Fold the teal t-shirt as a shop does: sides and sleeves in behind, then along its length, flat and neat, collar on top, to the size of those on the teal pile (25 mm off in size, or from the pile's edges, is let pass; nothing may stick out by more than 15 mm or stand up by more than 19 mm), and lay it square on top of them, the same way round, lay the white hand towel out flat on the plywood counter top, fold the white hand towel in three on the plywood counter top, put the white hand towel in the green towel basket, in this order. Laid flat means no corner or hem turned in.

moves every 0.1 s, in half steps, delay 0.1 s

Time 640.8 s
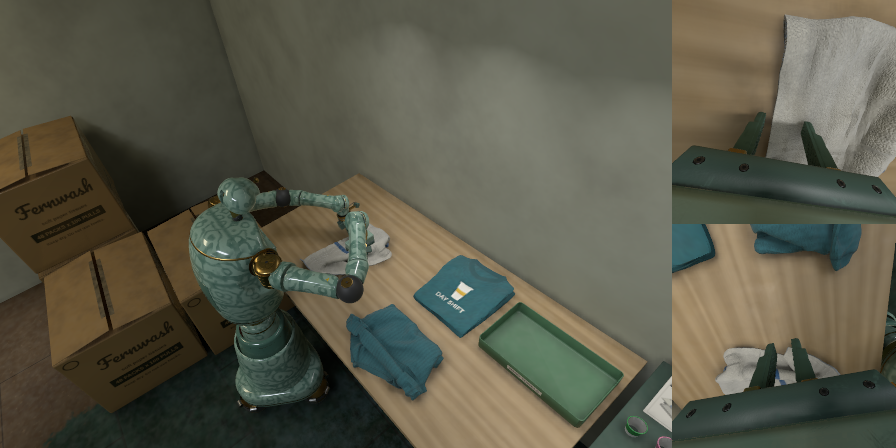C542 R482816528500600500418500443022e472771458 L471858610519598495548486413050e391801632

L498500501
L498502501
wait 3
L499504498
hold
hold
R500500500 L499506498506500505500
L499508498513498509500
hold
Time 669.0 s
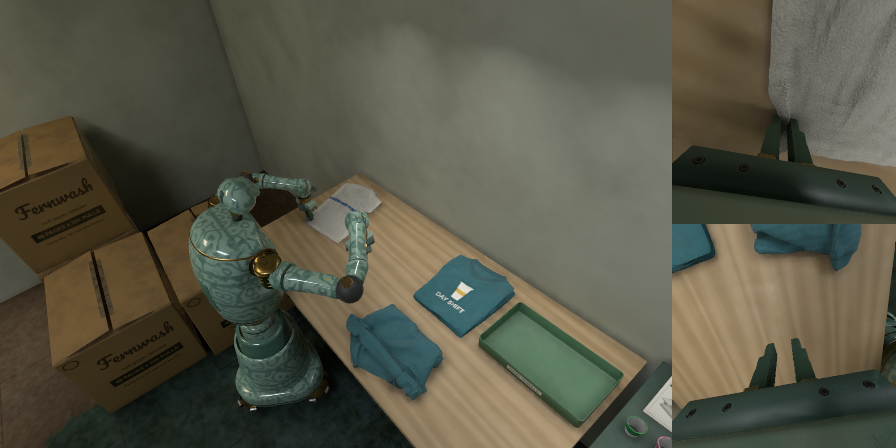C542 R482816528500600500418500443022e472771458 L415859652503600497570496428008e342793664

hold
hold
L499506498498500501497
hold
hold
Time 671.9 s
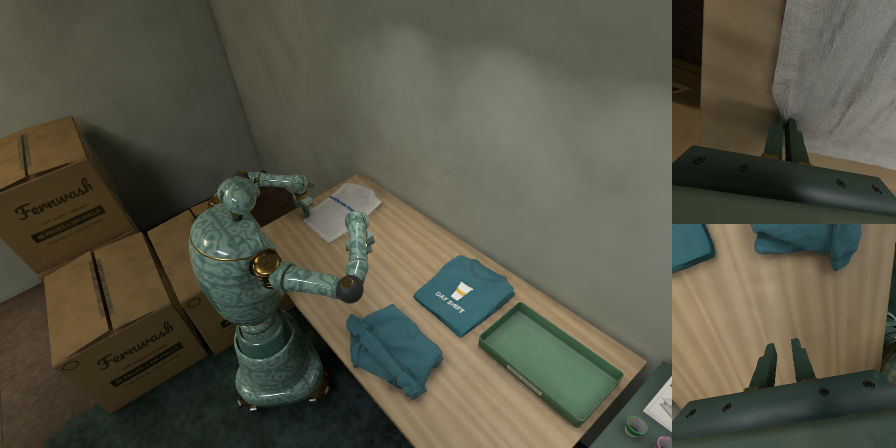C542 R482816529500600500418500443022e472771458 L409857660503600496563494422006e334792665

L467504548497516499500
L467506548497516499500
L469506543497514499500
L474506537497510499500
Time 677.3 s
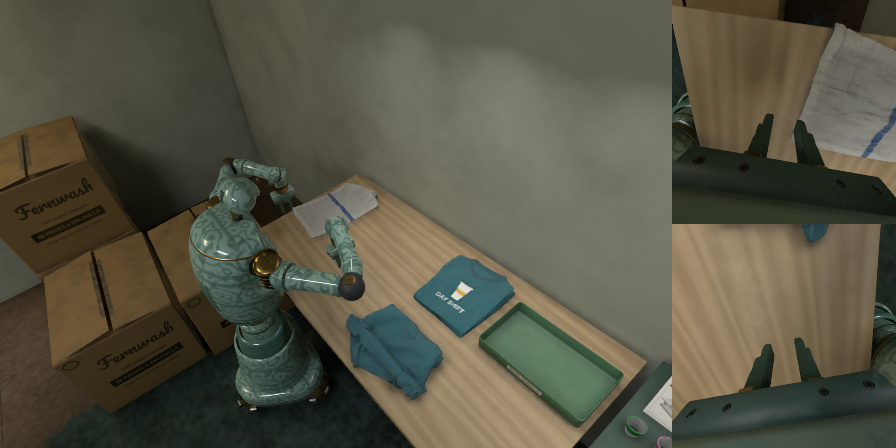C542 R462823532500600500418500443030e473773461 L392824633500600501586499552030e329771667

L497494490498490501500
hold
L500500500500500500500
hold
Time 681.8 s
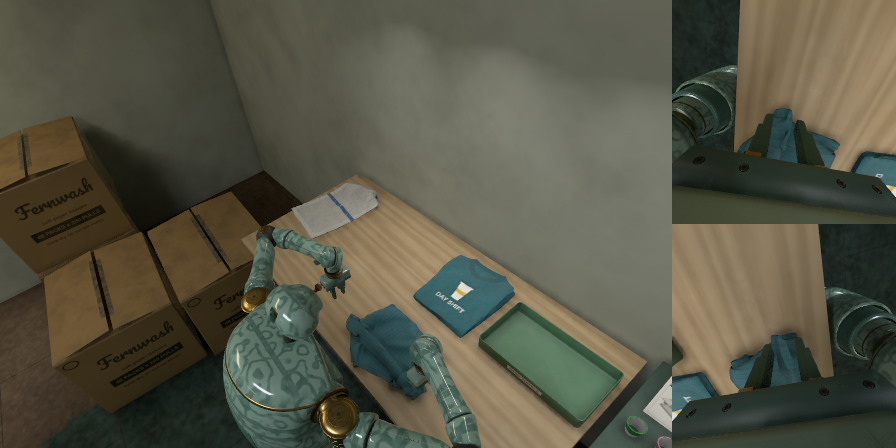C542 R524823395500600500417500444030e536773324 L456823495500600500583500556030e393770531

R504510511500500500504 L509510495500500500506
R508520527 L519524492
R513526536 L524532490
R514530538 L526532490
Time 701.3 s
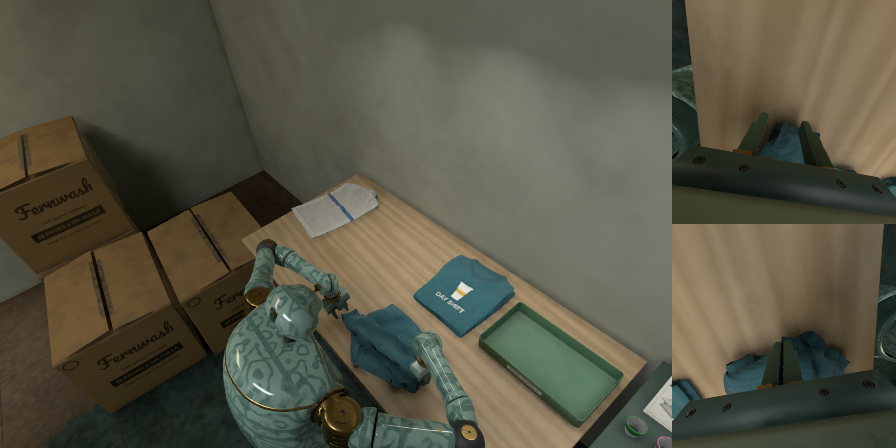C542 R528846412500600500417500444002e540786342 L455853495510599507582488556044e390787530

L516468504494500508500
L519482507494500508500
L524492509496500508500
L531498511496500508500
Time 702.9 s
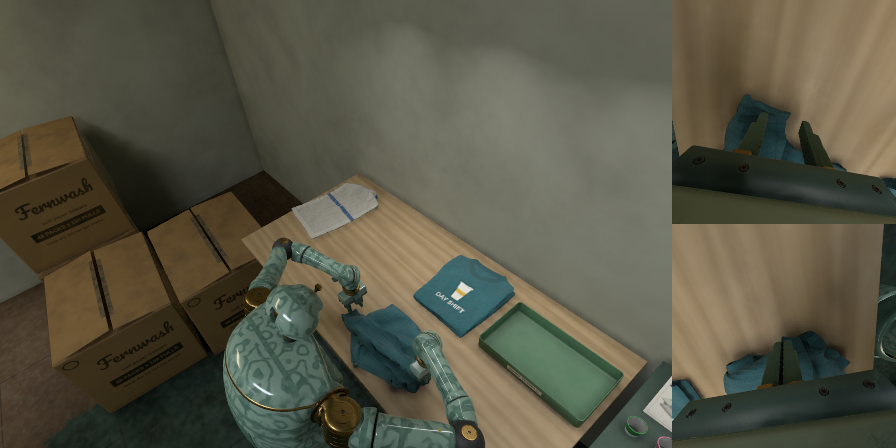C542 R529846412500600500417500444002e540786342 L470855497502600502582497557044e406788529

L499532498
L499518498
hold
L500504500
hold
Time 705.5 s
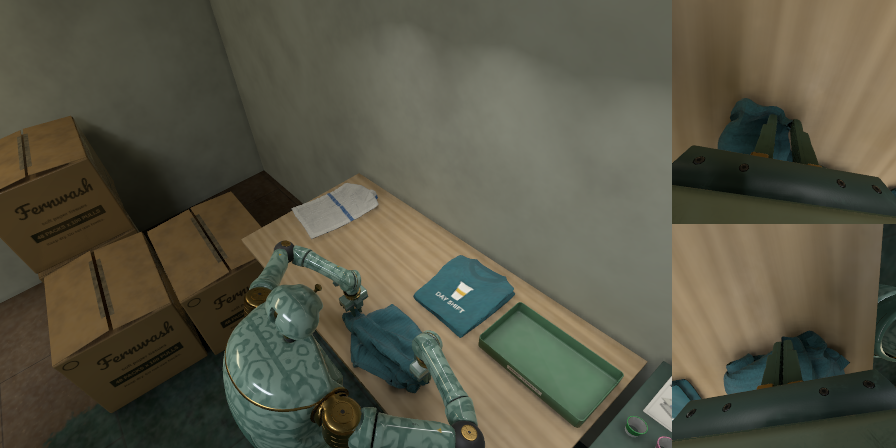C542 R529846412500600500417500444002e540786342 L470859497503600502582497556017e406791528

L500502500502498499497
hold
L500502500500500500497
hold
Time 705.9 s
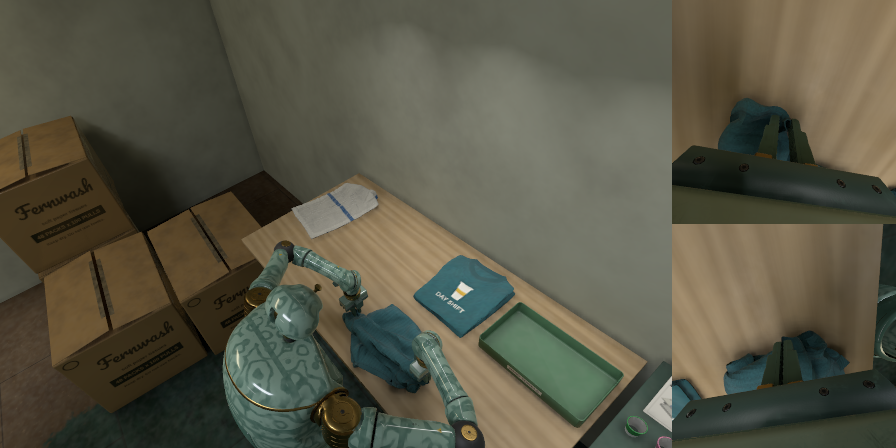C542 R529845412500600500417500444002e540786342 L470859497503600502582497557012e406791528

L499502503500500500497
hold
L500502500500500500497
hold
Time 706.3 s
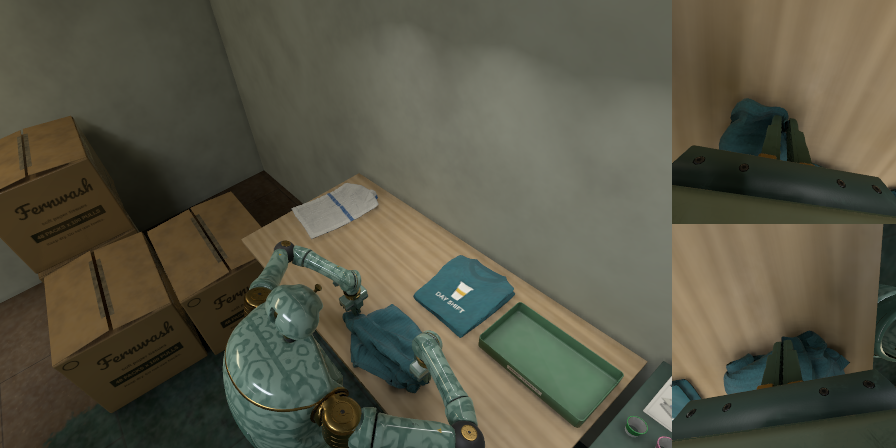C542 R529845412500600500417500444002e540786342 L470859497502600502582497557004e406791528

L498502501502500499497
hold
hold
hold
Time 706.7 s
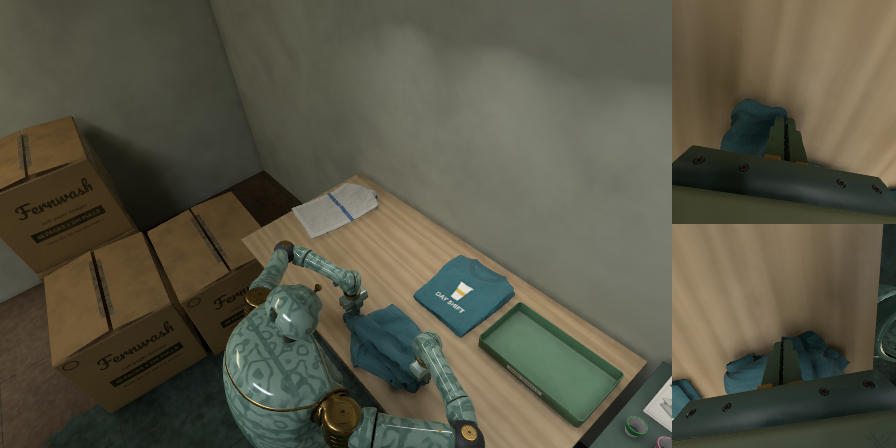C542 R529845412500600500417500444002e540786342 L470859497503600502582497557003e406791528

hold
L500502500500500500506
hold
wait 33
R500494500502500499500 L499490503499500498490
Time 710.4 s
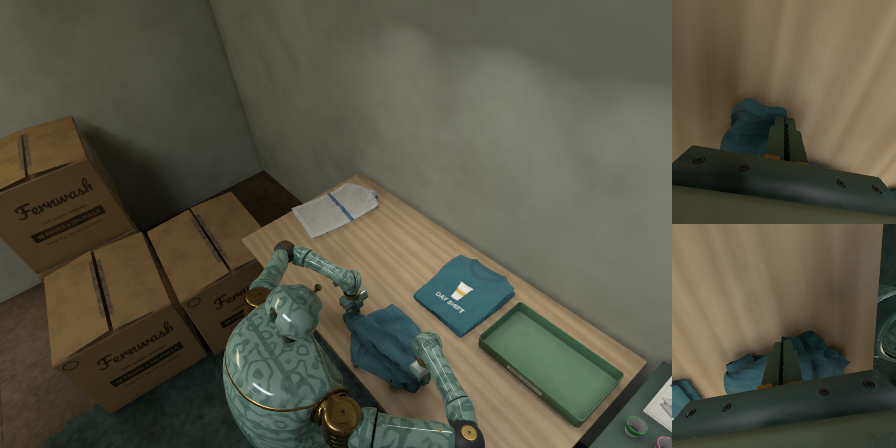C542 R529845412500600500417500444002e540786342 L470859497503600502582497557003e406791528

R501488497 L499476503
R501482497504500499500 L500466500499500496500
R501480497 L500462500
R501480497504500499500 L500460500497502497500
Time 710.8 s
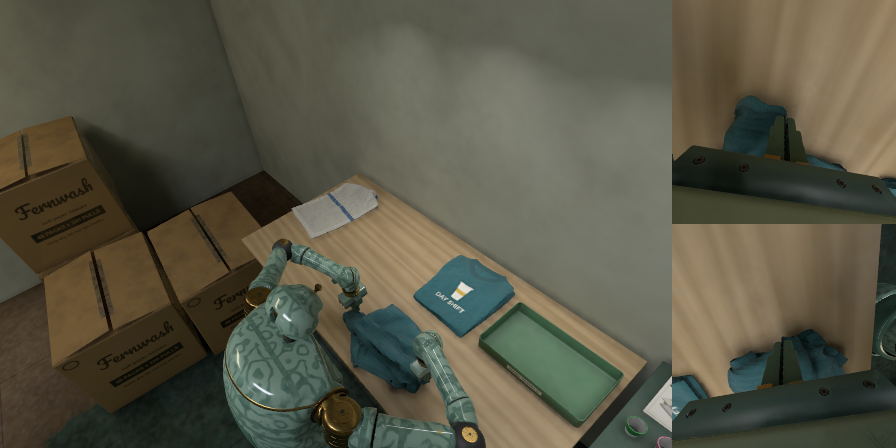C542 R529842412501600502417502444002e540784340 L470853497505600502582495557003e404788529

R501478497504500501500 L501458502
R501472497504500501500 L501456502499500496500
R502470499504500499500 L500452500499500496500
R502468499506500498500 L500448500499500496500
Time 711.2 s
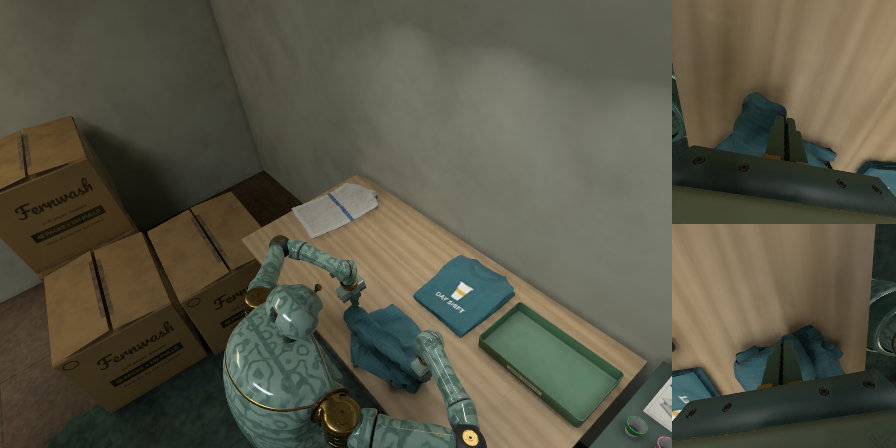C542 R529837412501600505417504444002e540782338 L471843497508600500582494556003e402783530

R503464497506500498500 L501446502499500496500
R503460497506498498500 L503442501497500497500
R503458497506498500500 L503440501497500497500
R503456497506500498500 L501438502498500494500
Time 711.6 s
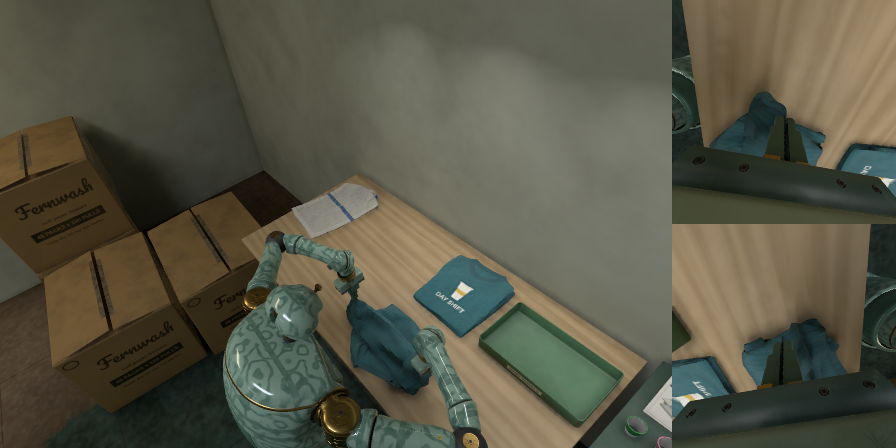C542 R530828411502599510418508443002e539778334 L471830498511599498582492556003e400777531

R503450497507500496500 L503432501501500491500
R504444499510500491500 L503428501505500488500
R504438499511500488500 L502426499509502487500
R504432499510500486500 L502422499510502484500
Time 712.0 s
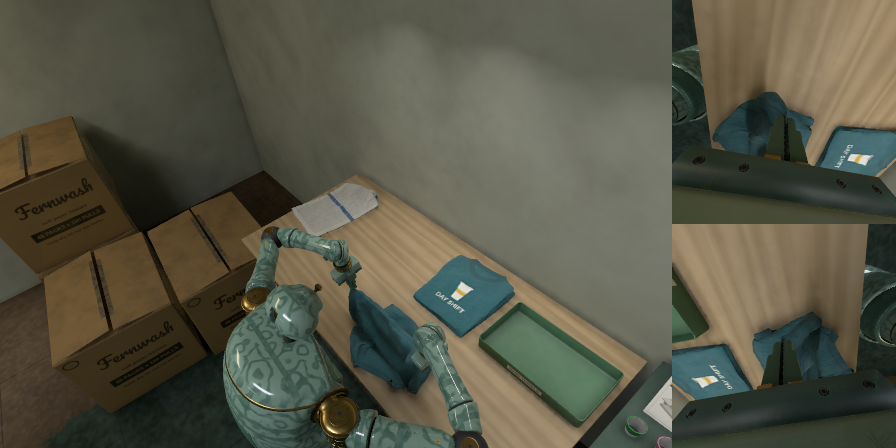C542 R531816411508598517419517444002e538772331 L471814498519598502581483556003e397770531

R504426499512498484500 L504418501509500482500
R506418498514498483500 L504414501509500482500
R505412496512500484500 L506412498509500482500
R506408498512500484500 L506410498511500482500
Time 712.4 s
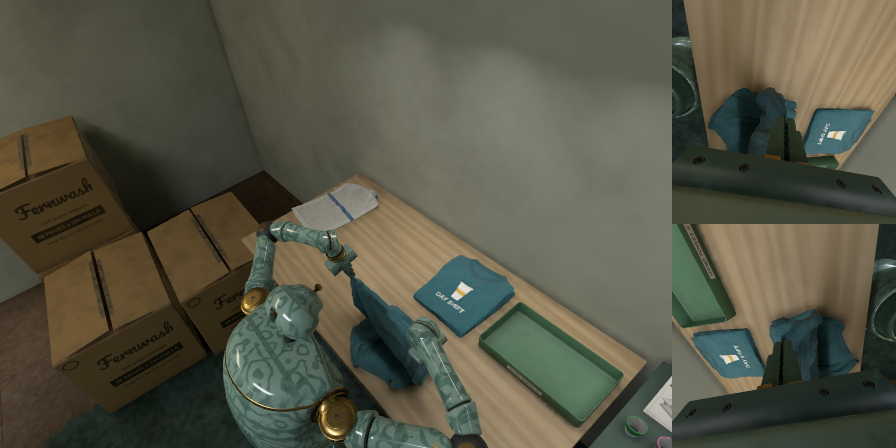C542 R532798410520594526422532446002e537764328 L472796498532594508578468554003e395762530

R506404500514500483500 L506408500511502482500
R506400500514500483500 L506406500511502482500
R504400499514498483500 L504406499511500482500
R504400499514498483500 L504406499511500482500
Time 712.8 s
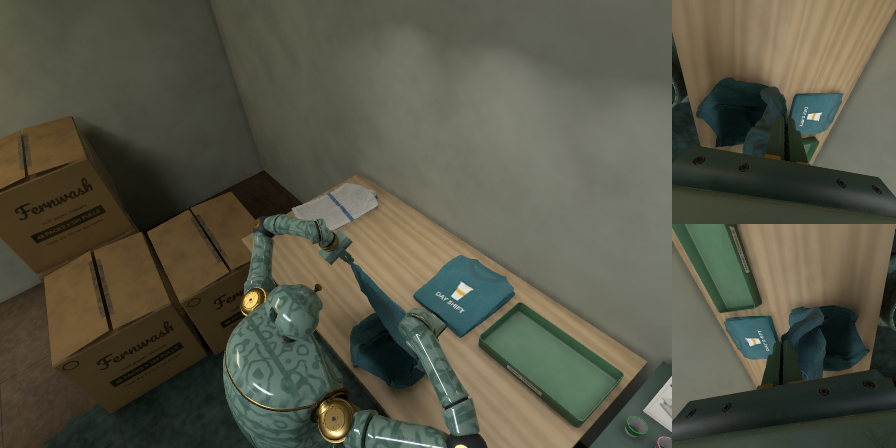C542 R533776410531588536427547449002e534755326 L473775498545588516573454550003e394754528

R504400499514500483500 L504406499511500480500
R502402499514500483500 L504406501511500480500
R502404499514500483500 L503408501511502482500
R502406499514500483500 L502410499511502482500
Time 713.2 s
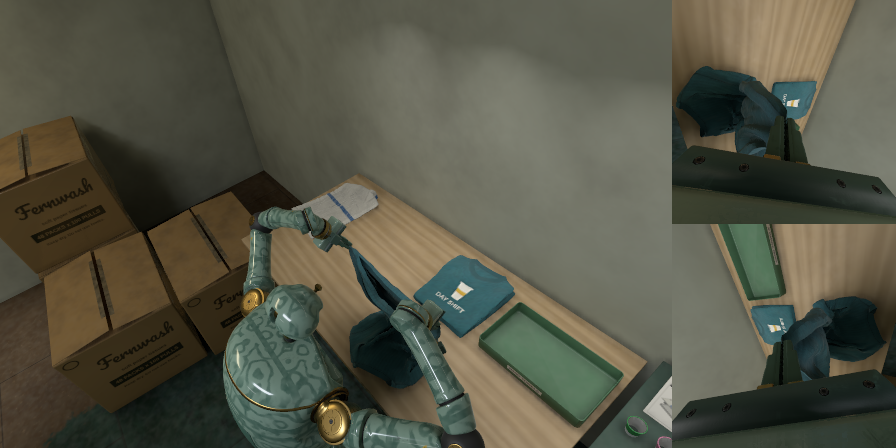C542 R534755410541579545434560455002e532747327 L474755498557579522566440545003e394746525

R502410499514500483500 L499410498511500482500
R499412498514500483500 L499412498511498482500
R499414498512500484500 L500414500511500482500
R497416499512500484500 L497416499512500484500
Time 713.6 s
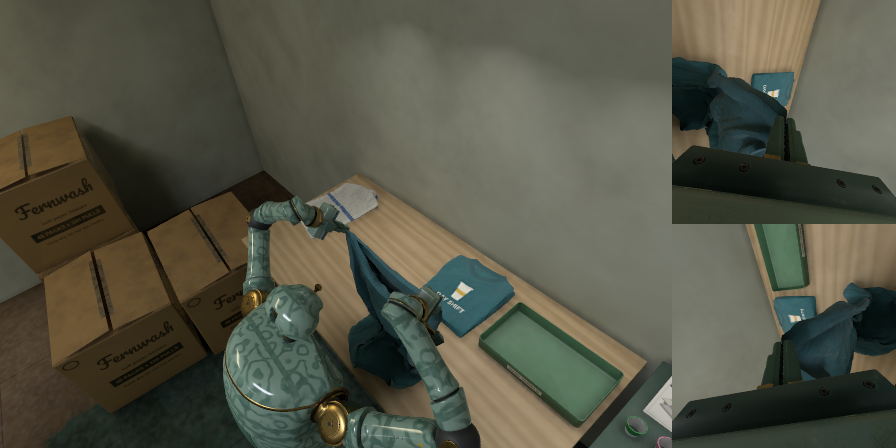C542 R534735410550569552442571461002e529740328 L474735497567569528557428540003e394739522

R497418499511500482500 L497418499512500484500
R497420497511500482500 L497420497512500484500
R496422495510500484500e492478515 L497422497512500484500
R495424497510500486500 L496424499512500484500
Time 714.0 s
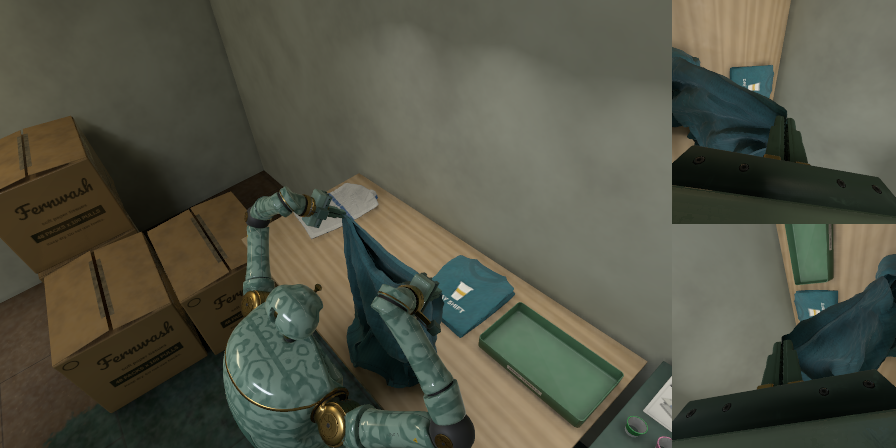C542 R534717409558558557452581467002e526734331 L473718497574558534549419533003e395733519

R496428499510500486500 L496428499510500484500
R497428497510500484500 L495430497510500486500
R494430495510500484500 L494430495510500486500
R494436495510500486500 L494434495509500487500
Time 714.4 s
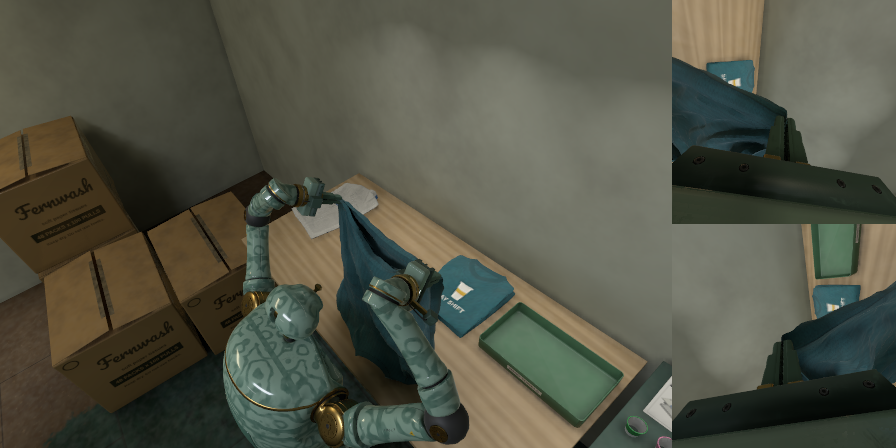C542 R533702409564548561460588472002e524728334 L472702496580547537540412526003e397728515

R495438497510500486500 L495438497509498487500
R495440497509500487500 L495440497509498487500
R494444495507500489500 L494442495509500487500
R494446495509500489500 L495446497509500487500
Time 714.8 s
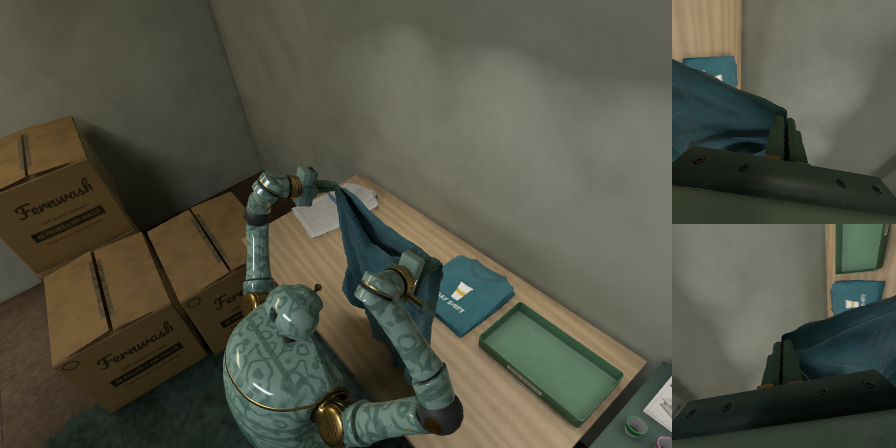C542 R532689408567538563468592478002e521724337 L471689496583538540532408521003e399723512

R495448497509502489500 L495450497507500489500
R495452497507502489500 L495452497505500490500
R495456497505500490500 L495456497507500489500
R495460497506500492500 L494458495508500491500
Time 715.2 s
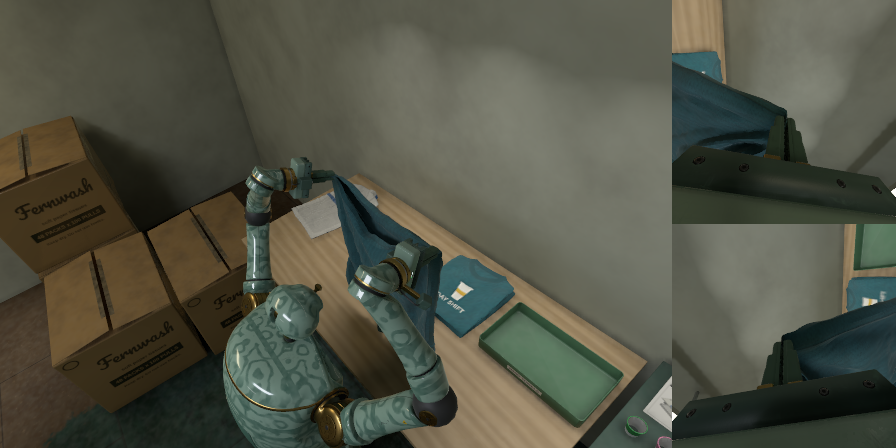C542 R531678407570530565475595483002e519721340 L470678495586529542524404517003e400721509

R495464497506500494500 L496464495504500492500
R497478497505500494500 L497478499503500495500
hold
hold
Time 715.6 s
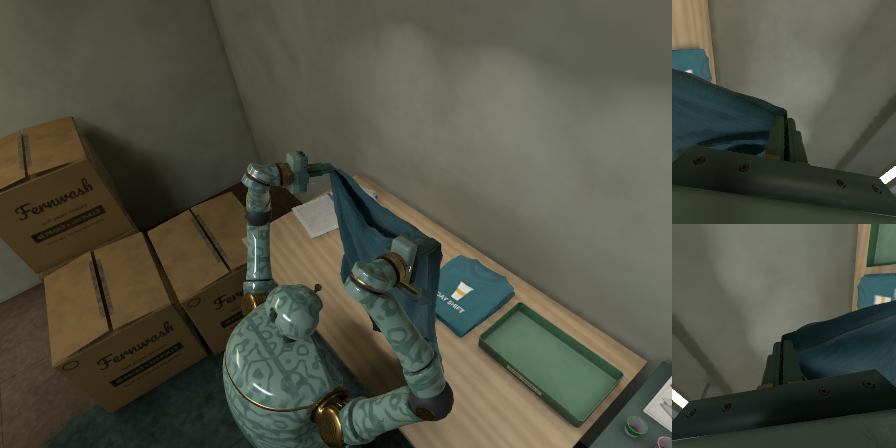C542 R530673407571526566479597486002e518720341 L470674495587526542521403514003e401719507

hold
hold
R497498499
hold
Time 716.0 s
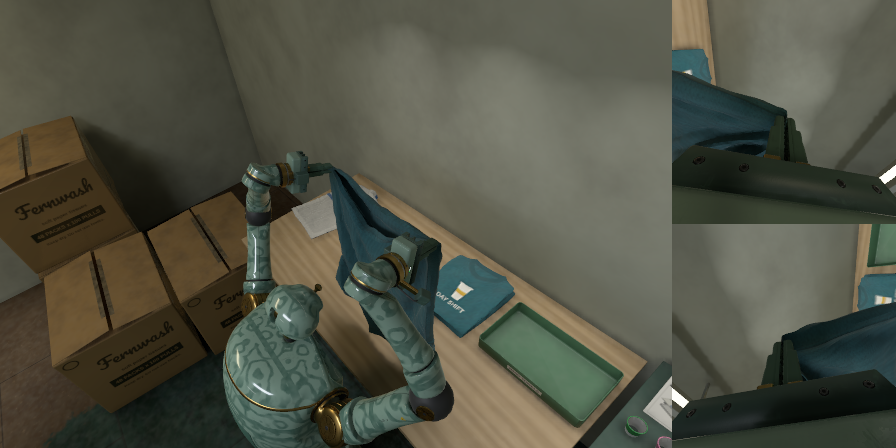C542 R530673407571526566479597486002e518720341 L470674495587526542521403514003e401719507

hold
hold
hold
hold
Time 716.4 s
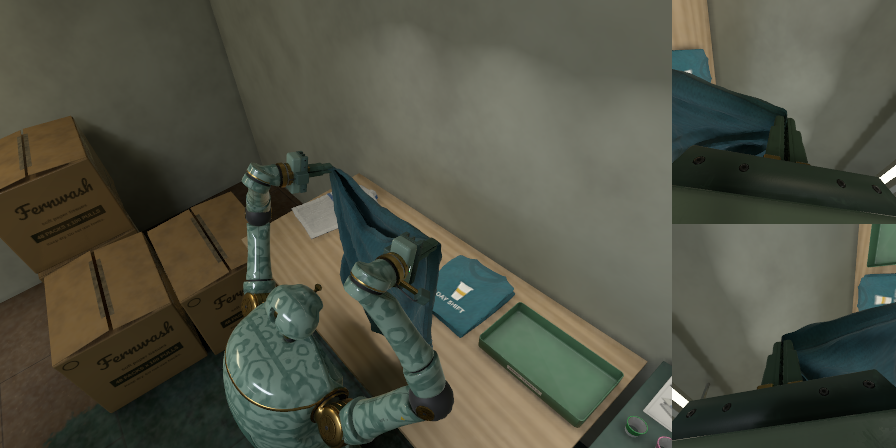C542 R530673407571526566478597486002e518719341 L470674495587526542521403514003e401719507

hold
hold
hold
hold
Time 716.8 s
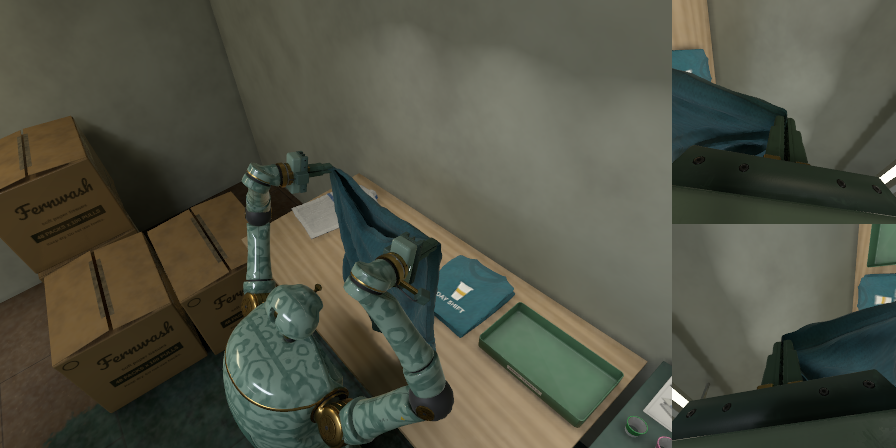C542 R530673407571526566479597486002e518719341 L470674495587526542521403514003e401719507

hold
hold
hold
hold
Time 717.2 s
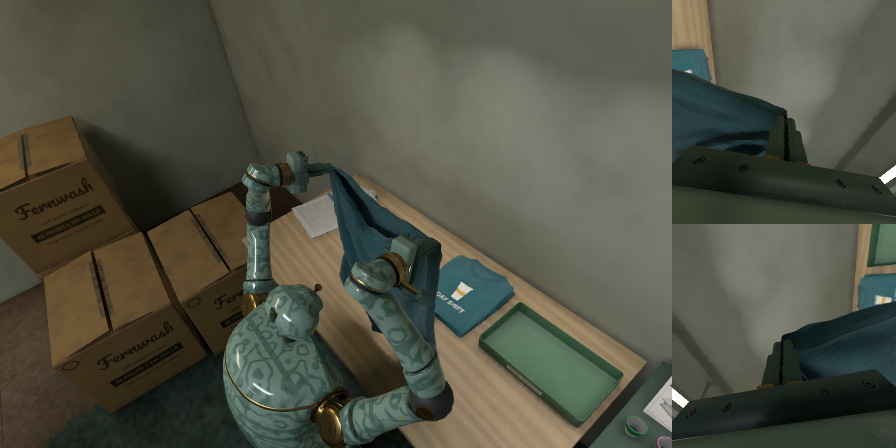C542 R530673407571526566479597486002e518719341 L470674495587526542521403514003e401719507

hold
B499502500
B497506500
B494511500
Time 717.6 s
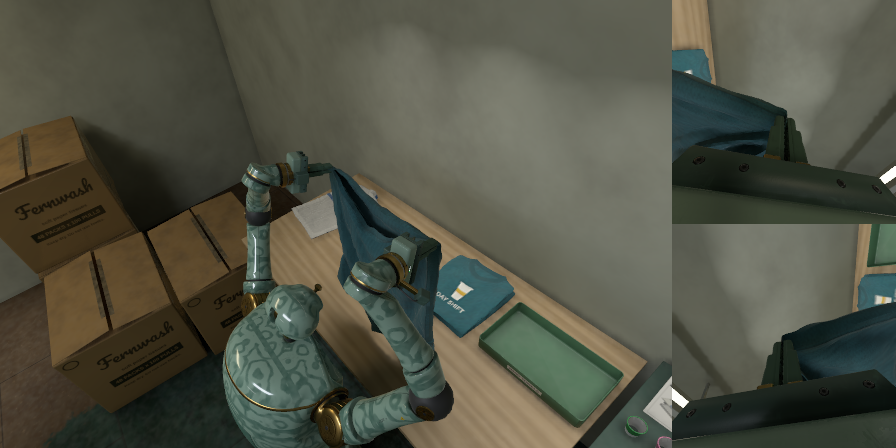C542 R530673407571526566478597486002e517719342 L470674495587526542522403514003e400719508

B492515500
B491519499
B489523499
B487527499
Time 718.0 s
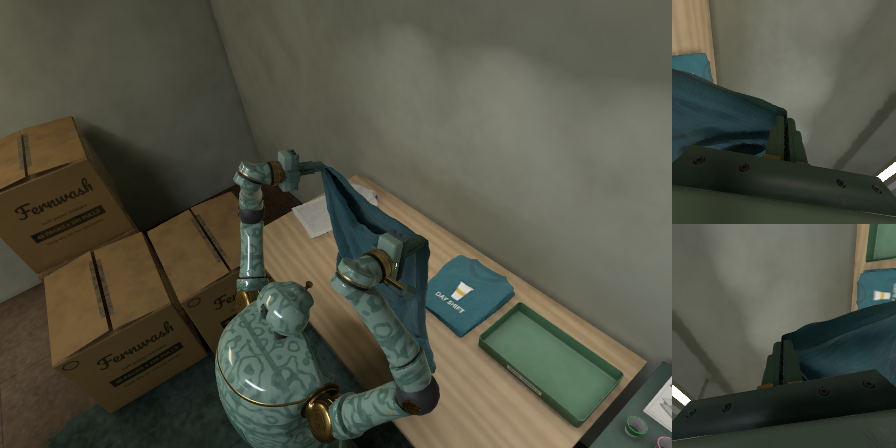C542 R522673412571526565478597486002e508719346 L462674500587526542521403514003e392719512

R496498501 B485530499
B483533499
B482535499
B481538499
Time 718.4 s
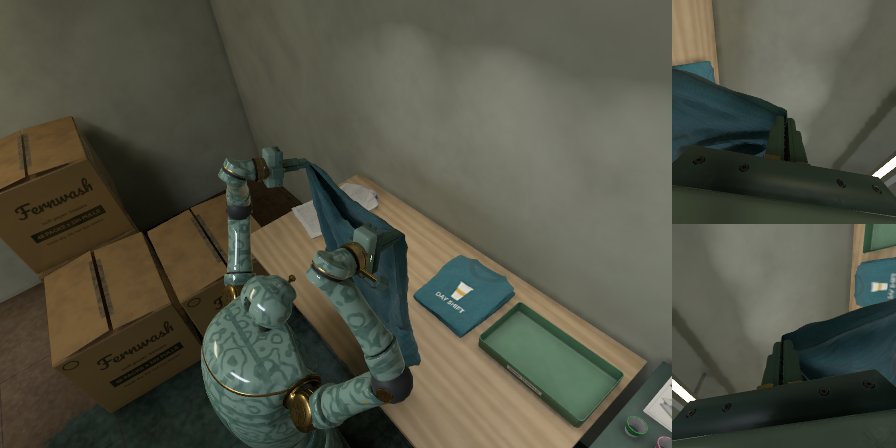C542 R507673419571526565478597486002e494719354 L447674507587526542521403514003e379719520

B479540499
B478542499
B478544499
B478546499
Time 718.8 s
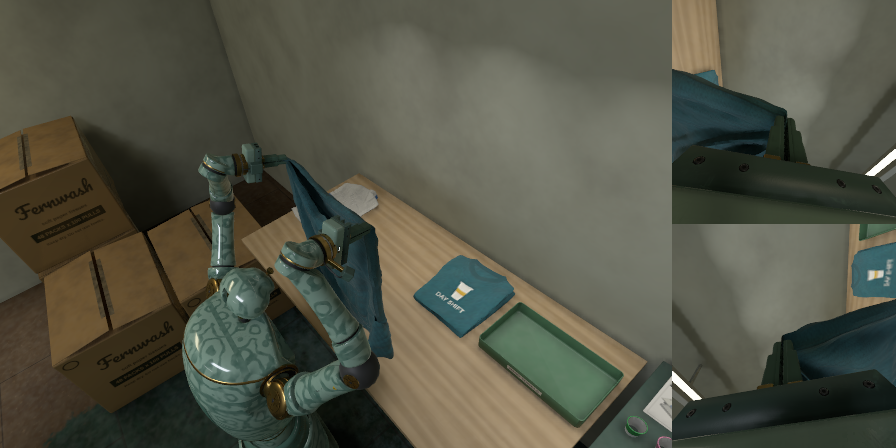C542 R489673429572526565478597486002e476720363 L429674517587525542521403514003e361719530

B477546499
B477546499
B477546499
B477545499
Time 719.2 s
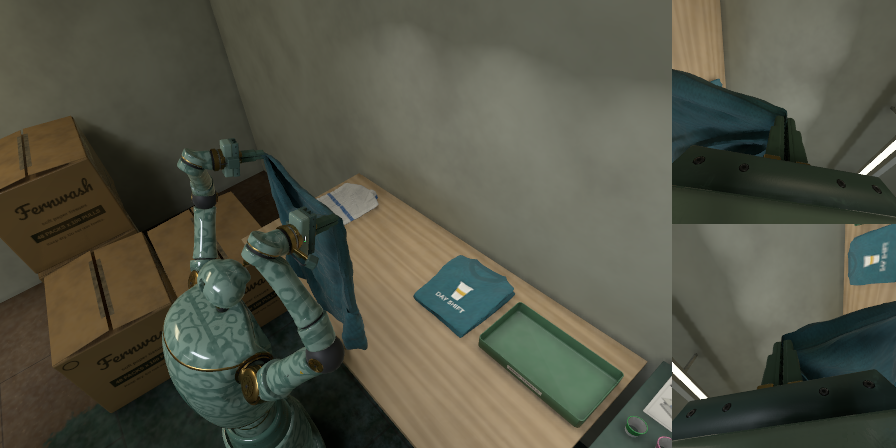C542 R469673440572526565478597486002e456720374 L410674528587526541522403514003e341719542

B477544499
B478544499
B479542499
B480540499
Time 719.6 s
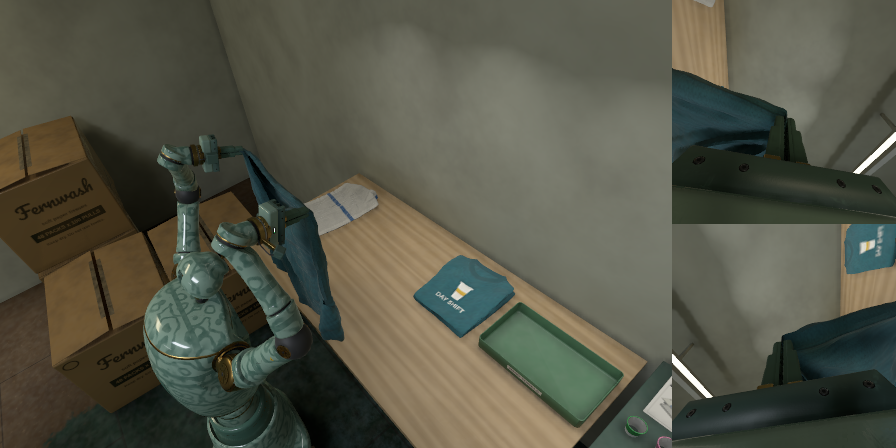C542 R450673450572526565478597486002e437720384 L391674539588526541522403514003e323719552

B481537499
B483535499
B484532499
B486528499
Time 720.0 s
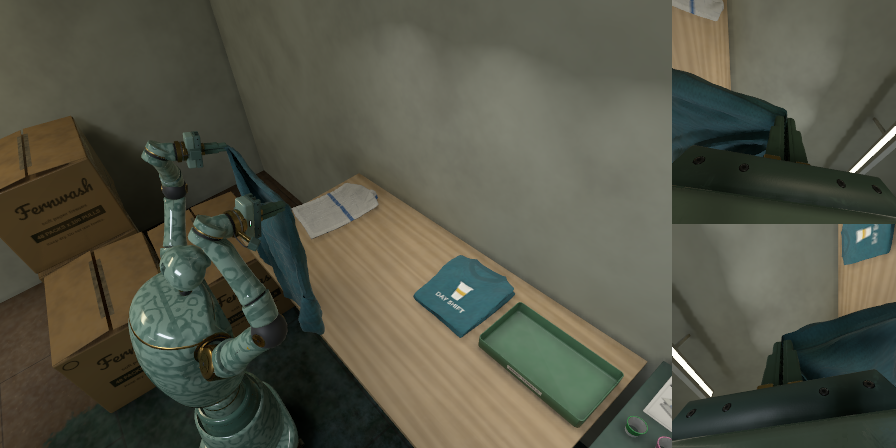C542 R435673458572526564478597486002e421719393 L376674547588526541522403514003e308719561

B487524499
B489521499
B491517500
B494513500
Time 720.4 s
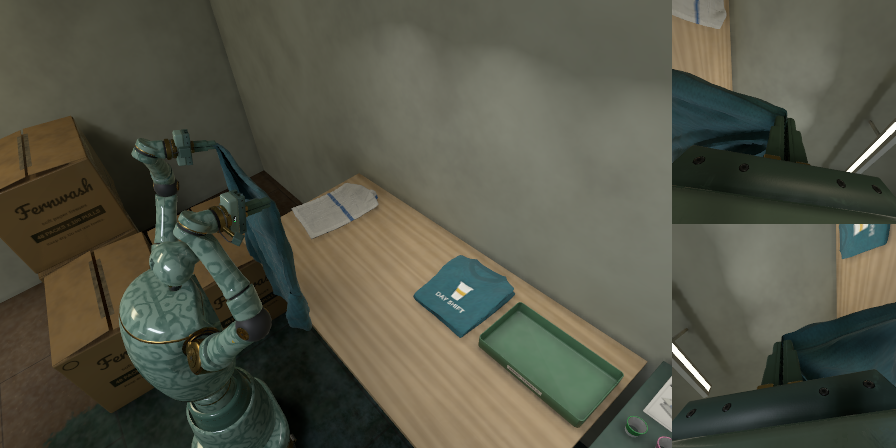C542 R426673463572526564478597486002e412719398 L367674552588525540522403514003e299719566

B496509500
B498505500
hold
hold
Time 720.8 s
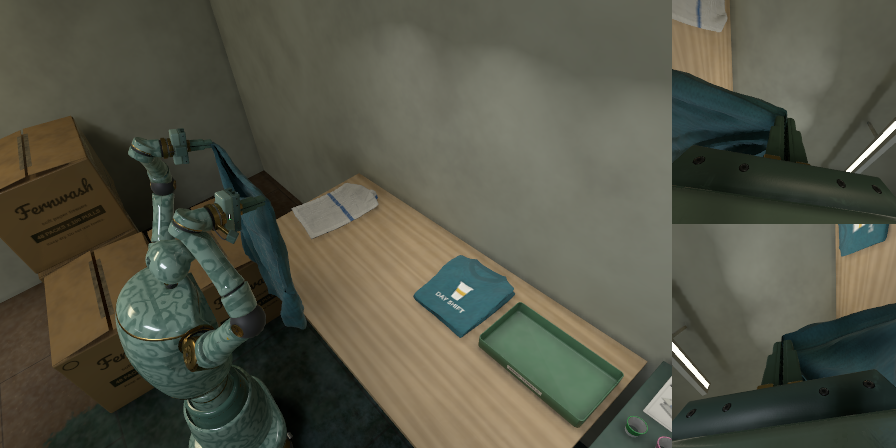C542 R423673465572526564478597486002e410719399 L365674554588526540522403514003e297719568

hold
hold
hold
hold
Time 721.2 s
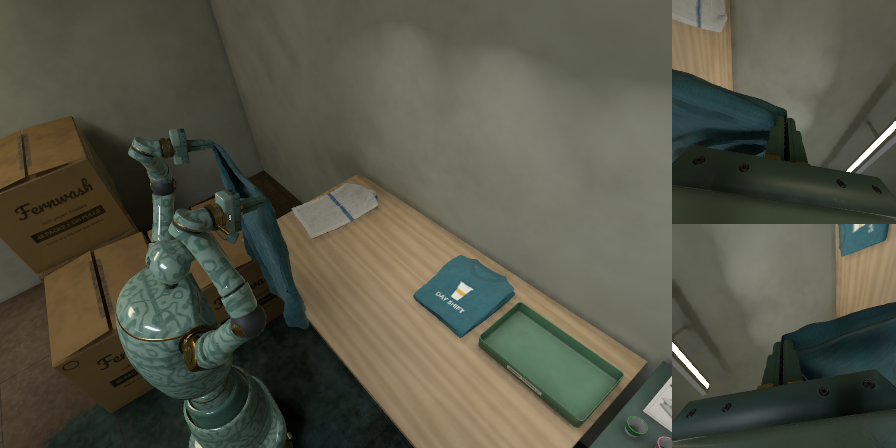C542 R424673465572526564478597486002e410720399 L365674554588526541522403514003e297719567

hold
hold
hold
hold
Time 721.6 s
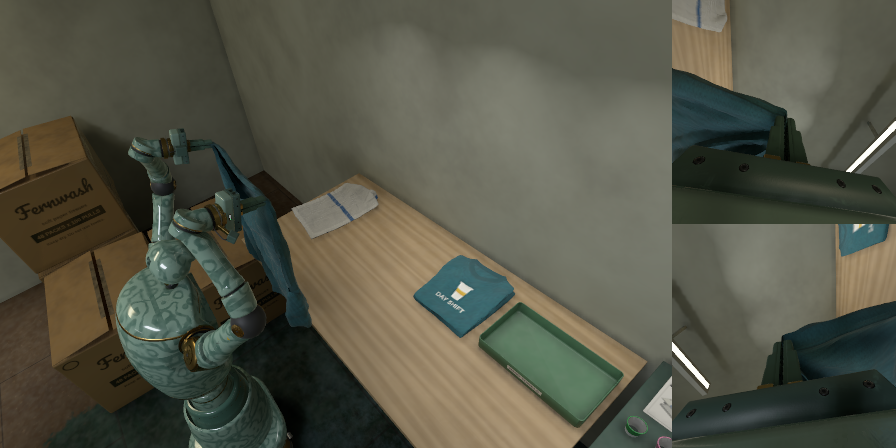C542 R424673465572526564478597486002e410720399 L365674554588526541522403514003e297719568

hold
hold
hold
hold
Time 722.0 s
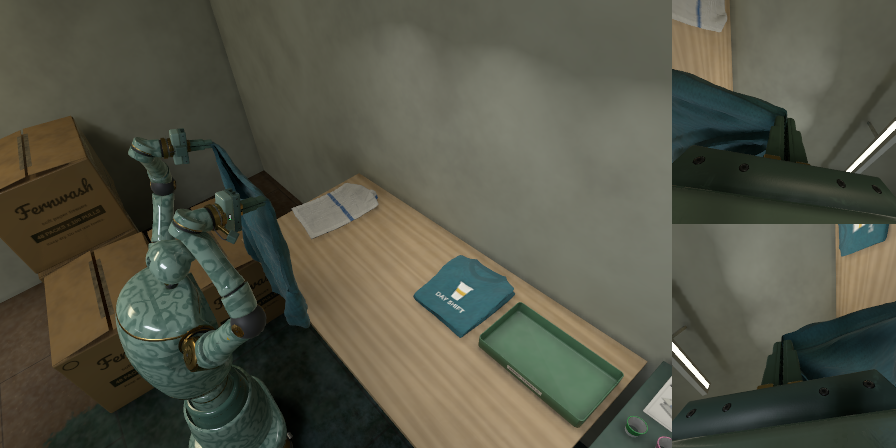C542 R424673465572526564478597486002e410720399 L365674554588526541522403514003e297719568

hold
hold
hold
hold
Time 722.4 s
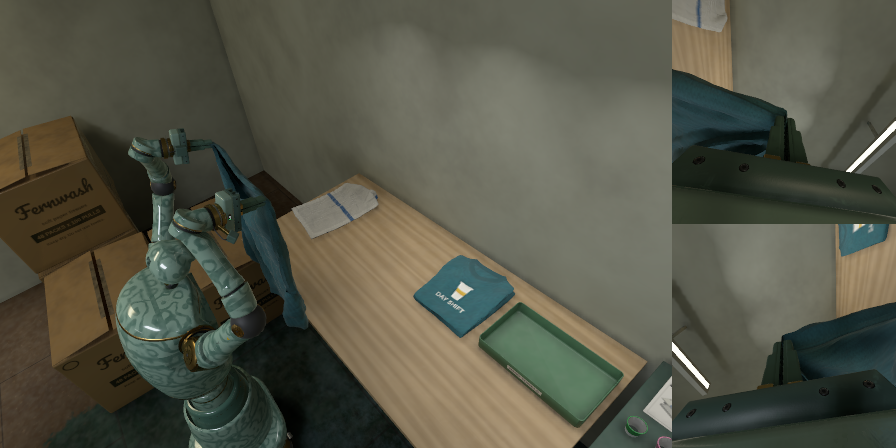C542 R424673465572526564478597486002e410720399 L365674554588526541522403514003e297719568

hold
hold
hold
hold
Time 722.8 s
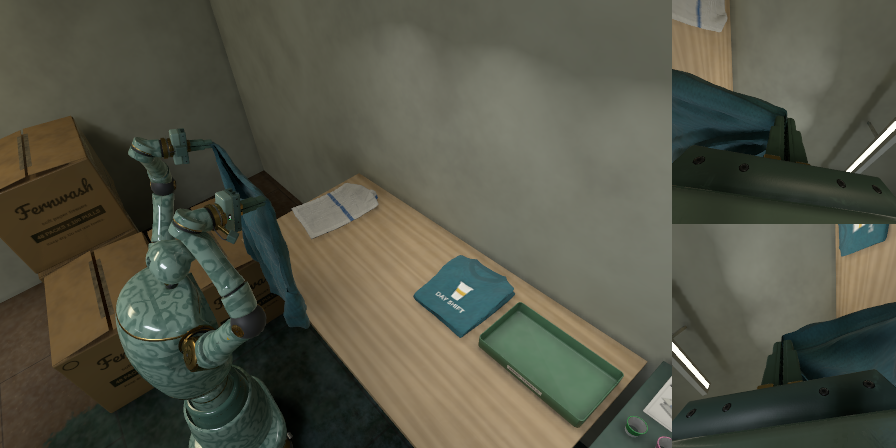C542 R424673465572526564478597486002e410720399 L365674554588526541522403514003e297719568

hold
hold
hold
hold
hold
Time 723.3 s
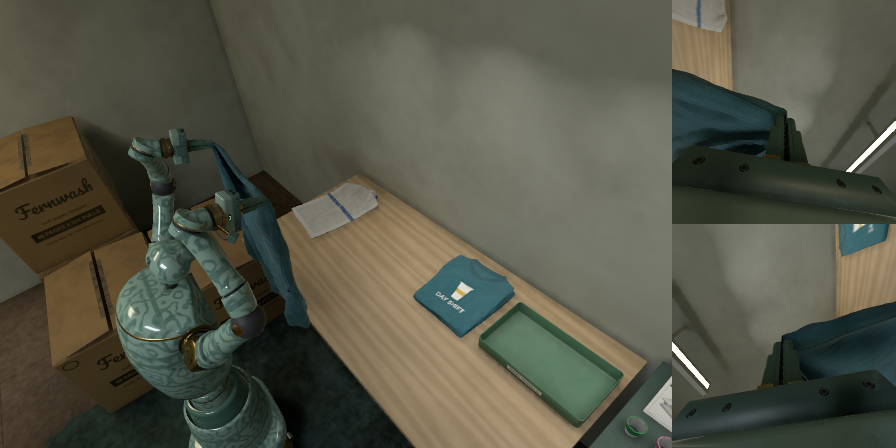C542 R424673465572526564478597486002e410720399 L365674554588526541522403514003e297719568

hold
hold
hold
R490510495499500503500 L490510495499500503500
R482522489496500508500 L482522489496500508500
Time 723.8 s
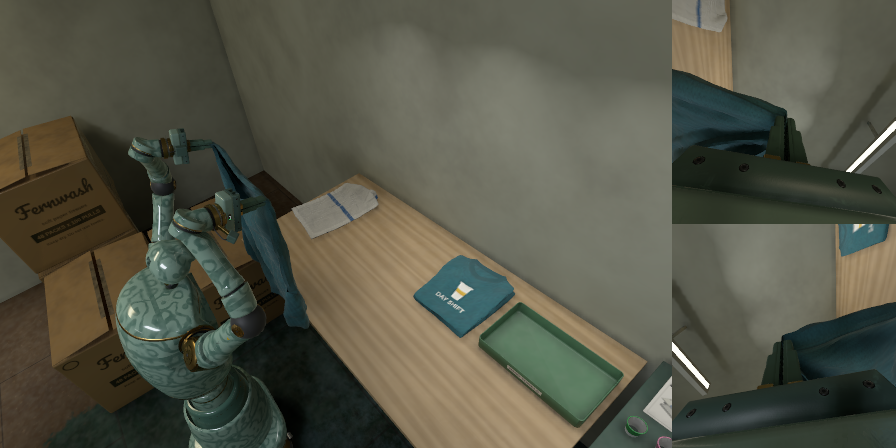C542 R423674465572526564478596486002e410720398 L364675554588526540522404514003e296719568

R477528486495500510500 L477528486492500509500
R477532486493500511500 L476530484493500511500
R479538486491500511500 L477536486493500513500
R479542486491500513500 L479540488491500513500
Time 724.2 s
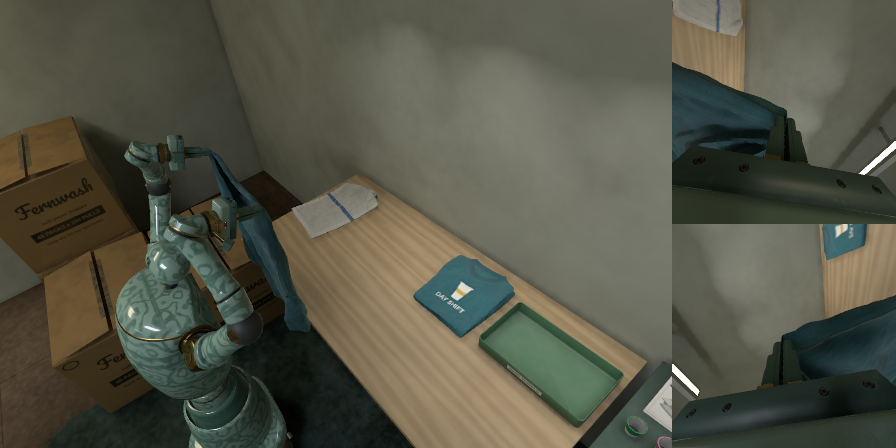C542 R418682462570535562470594481002e408720393 L360682551585535539530406519003e290719568

R479544488491500513500 L479544488490500514500
R482550489490500514500 L482550489490500514500
R487554491490500516500 L487554491490500516500
R494558495490500516500 L492558496490500516500
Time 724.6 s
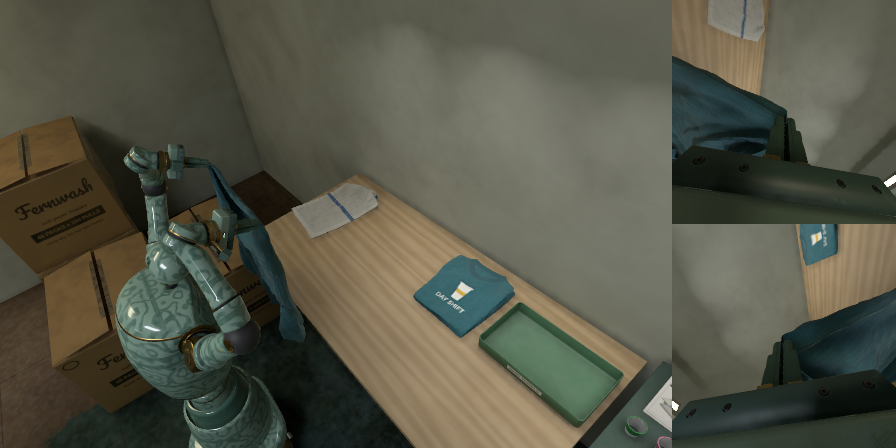C542 R415693459566546560461589475002e407721387 L356693548581546536539412526003e285721570

R497566499488498516500 L497566499490500516500
R503574501488500516500 L503574501490500516500
R505578503490500516500 L506578505490500516500
R508584504490500516500 L508582504488500516500
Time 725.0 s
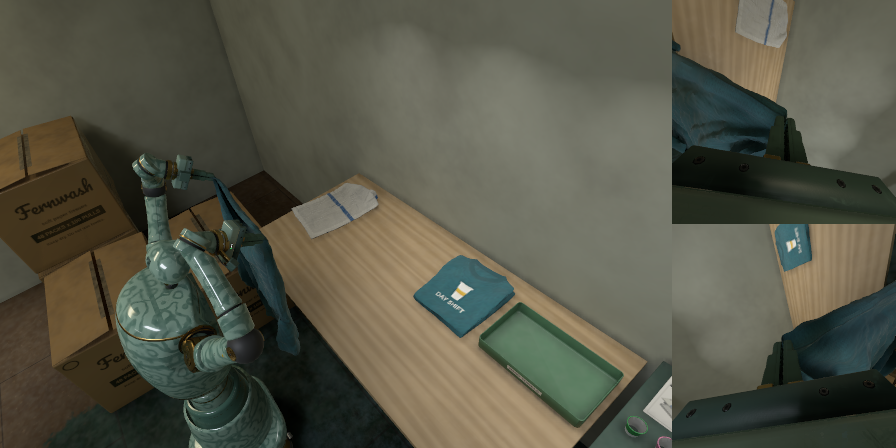C542 R415709460560558556451581468002e410726383 L357709549575558533549419532003e283726574

R510584505488500516500 L510586505488500516500
R511584507488500516500 L511586507490500516500
R513582509490500516500 L511582509490500516500
R516578510490500516500e526536502 L514578510490500516500
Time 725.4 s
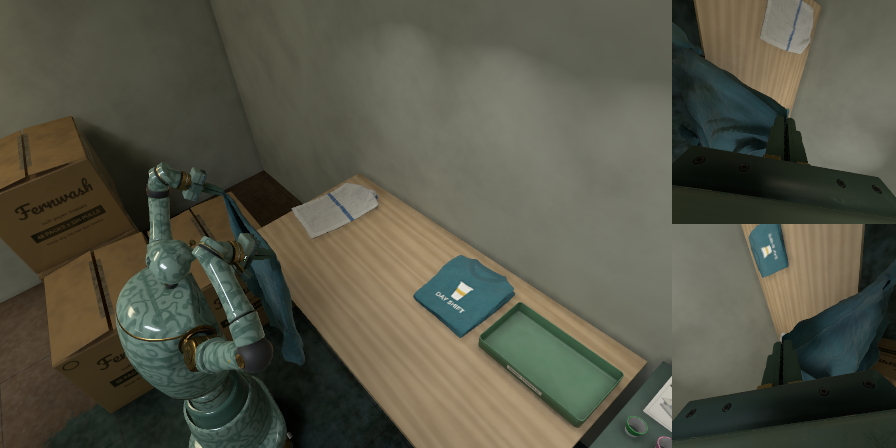C542 R418728462552569551442572462002e414733381 L359728551567569528558428538003e283733579

R518570511491500513500 L518570511491500513500
R521564514494500508500 L521564512494500508500
R526558517 L524558518497500505500
R531554520499500503500 L530556522497500503500
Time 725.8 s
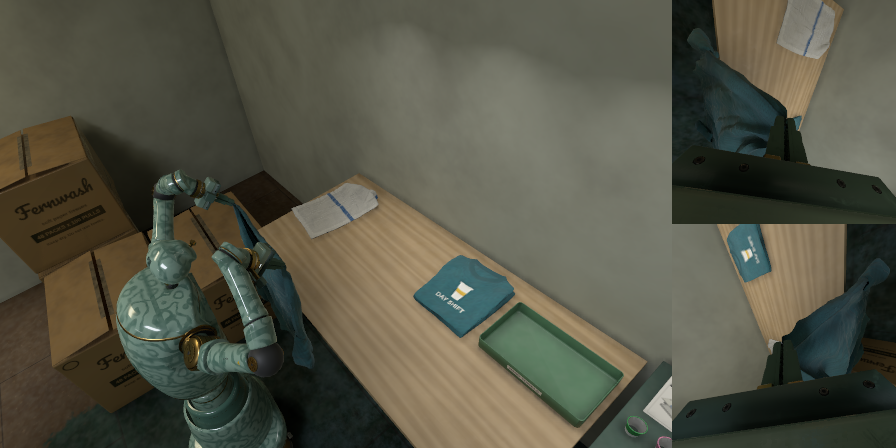C542 R423743465547574547437566459002e420741382 L364743554562574524563434541003e285739583

R537552524 L537554524499500503500
R542550527499500503500 L542548527499500503500
R542544529499500503500 L544544528499500503500
R545540530499500503500 L544540528
